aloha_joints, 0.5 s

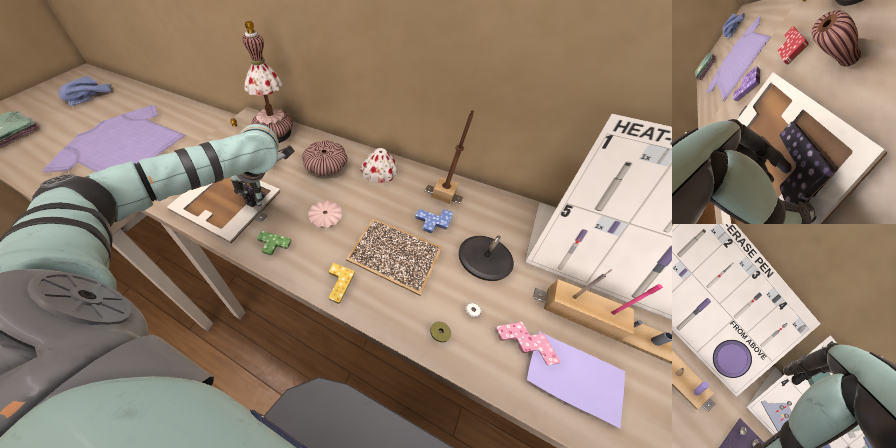R joints -12 89 39 100 116 -90 34, 399 -525 306, 0 0 -100, 100 0 0, 81, tips 13 -10 103, 18 89 104, 3 89 105. L joints 31 67 -36 93 82 -119 151, 436 485 27, -6 -8 -99, -7 -99 9, 21, tips 13 -16 104, 13 -62 106, 5 -36 63. Torso joints 294. Base. Head 29 48. Camera 99 38 566, 53 32 -79, 48 -87 -4
[0.533, 1.177, -0.631, 1.631, 1.432, -2.076, 2.630, 0.26, 0.013, -0.016, 0.104, 0.013, -0.062, 0.106, 0.005, -0.036, 0.063, -0.212, 1.553, 0.676, 1.752, 2.028, -1.574, 0.585, 1.00, 0.013, -0.010, 0.103, 0.018, 0.089, 0.104, 0.003, 0.089, 0.105, 0.294, 0.000, 0.000, 0.000, 0.506, 0.838]

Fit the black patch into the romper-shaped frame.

[0.534, 1.172, -0.634, 1.626, 1.430, -2.077, 2.633, 0.00, 0.013, -0.027, 0.103, 0.013, -0.049, 0.104, 0.005, -0.036, 0.061, -0.212, 1.553, 0.675, 1.752, 2.028, -1.574, 0.586, 1.00, 0.013, -0.010, 0.103, 0.018, 0.089, 0.104, 0.003, 0.089, 0.105, 0.294, 0.000, 0.000, 0.000, 0.506, 0.837]
